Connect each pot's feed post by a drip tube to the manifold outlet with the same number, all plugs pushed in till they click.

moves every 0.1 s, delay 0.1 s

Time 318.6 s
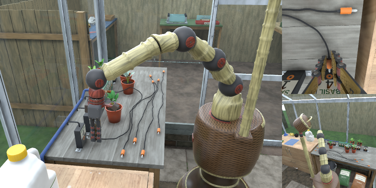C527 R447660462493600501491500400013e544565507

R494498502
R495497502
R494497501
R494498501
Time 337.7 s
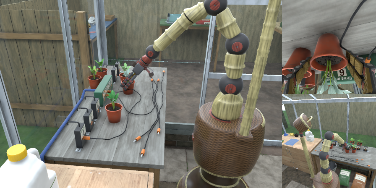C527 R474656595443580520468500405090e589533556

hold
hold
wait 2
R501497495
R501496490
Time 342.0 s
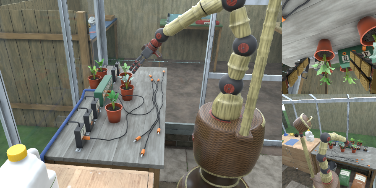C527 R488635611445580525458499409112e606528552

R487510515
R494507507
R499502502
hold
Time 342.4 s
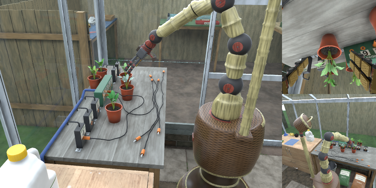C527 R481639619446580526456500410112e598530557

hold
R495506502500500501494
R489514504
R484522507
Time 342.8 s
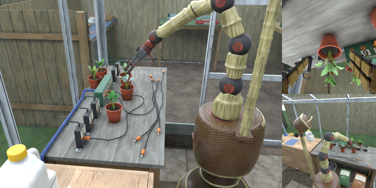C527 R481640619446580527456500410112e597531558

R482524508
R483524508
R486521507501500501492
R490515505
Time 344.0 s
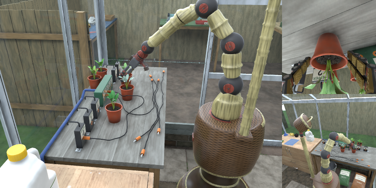C527 R469656624445579527456500410099e581538566

hold
hold
R501498500500500500497
hold
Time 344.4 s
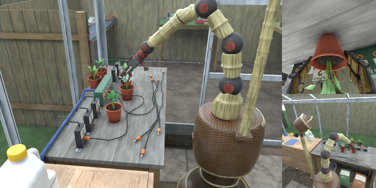C527 R469656624445579527456500410082e581538566

hold
R505497498
R509496496
R513496495
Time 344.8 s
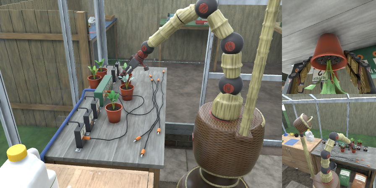C527 R470656624446579527456500410082e582538566

R515496494
R514498494
R510497496
R506500497
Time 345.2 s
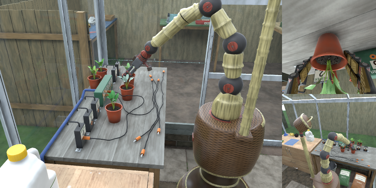C527 R475655621445579527456500410082e586536563

R503500499
hold
hold
R501499500500500500520
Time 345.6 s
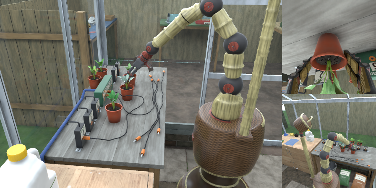C527 R476656621445579527456500410082e587536563

hold
hold
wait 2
R501498500
hold
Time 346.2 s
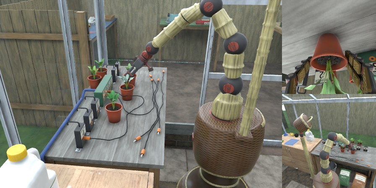C527 R476656621446579527456500410093e586536563

hold
R502497499
R507489497
R515479493
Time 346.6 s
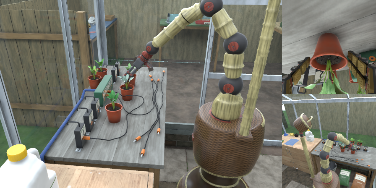C527 R477654620446579527456500410102e588535562

R524468490
R529463488499501500460
R530467490495506498460
R529477493491511496460
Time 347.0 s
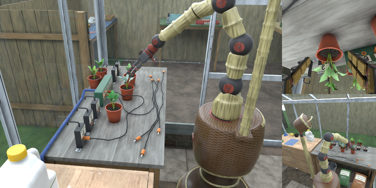C527 R487642616446580527455499411102e599531557

R526488498488514495500
R525495500488515495460
R524500504488515495462
R523503507489515495500
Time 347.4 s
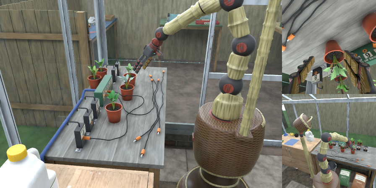C527 R497638615456587523438489423077e607528553

R521505511490516494500
R519507513491516494500
R516507516491517494500
R514507518491517494500
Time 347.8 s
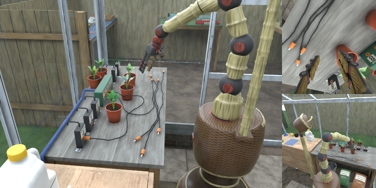C527 R505641620467593519421484441052e605528555

R512507519492516494500
R512508519493516493500
R511508519494517493500
R510508519494517494500
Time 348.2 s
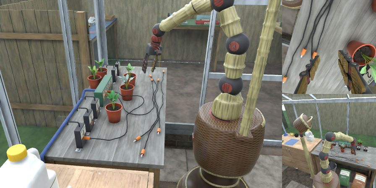C527 R510645628480597514408486464052e599530561

R511510517495517493500
R512512515495517493500
R510514511496516494500
R508515507497514494500
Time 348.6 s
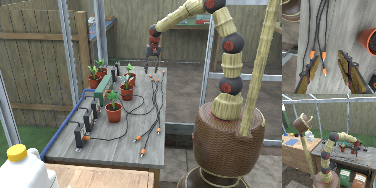C527 R515651636494599508400495492052e590534571

R506516503499510495500
R504515501500506497500
R502509499
hold
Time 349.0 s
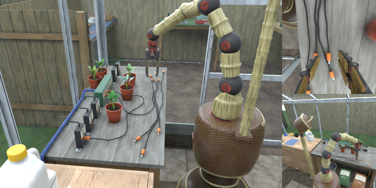C527 R516657637500600507400500502052e586536574

R501498499
hold
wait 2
R500498498
hold
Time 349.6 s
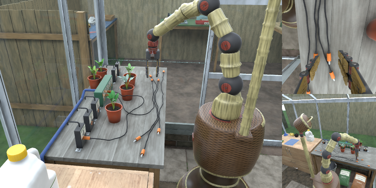C527 R516657637500600507400500502052e586536574

R501498498
hold
hold
hold
R500505499500500500472
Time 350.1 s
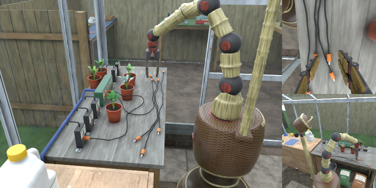C527 R516657637500600507400500502052e586536574

R499512500
R499515500
R500513499500499500500
R501510498
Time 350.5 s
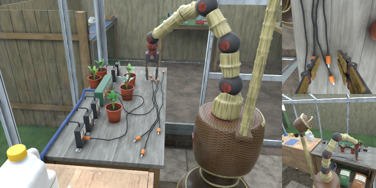C527 R516663637500600507400500501040e584538576

R501507499
R501505499
R501503499500500500476
R502501499
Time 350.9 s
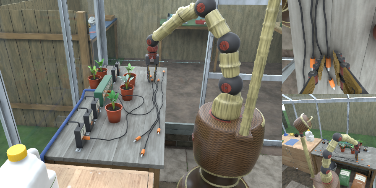C527 R516666637500600507400500501024e583539577

R503499499
hold
hold
hold
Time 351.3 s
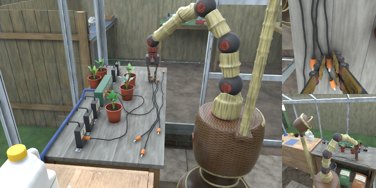C527 R516667637500600507400500501018e583539577

hold
hold
hold
R499487500500499500500
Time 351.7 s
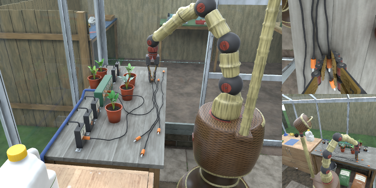C527 R516667637500600507400500501013e583539577

R497477501500497501500
R491476504501491502500
R486485506501486502500
R482492508502483502500
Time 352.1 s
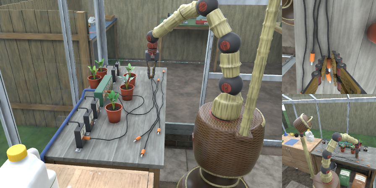C527 R514659639498600508400498492013e585537575

R482495509502482502500
R483496508503481502500
R482497507503481502500
R482498506502482502500
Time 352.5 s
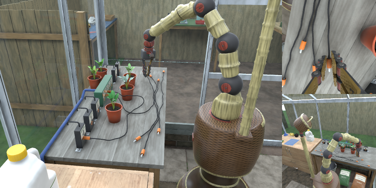C527 R506658642493599509406497466013e582539577

R481498507502482501500
R481499506502481500500
R481499505502481500500
R481499504501481500500
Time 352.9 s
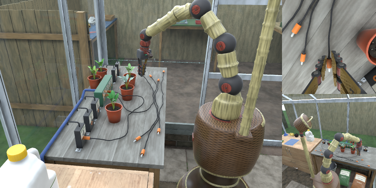C527 R497658645490599509419498442013e578541580

R481498503501482500500
R481499502502482500500
R481499500502482500500
R481499499501481499500
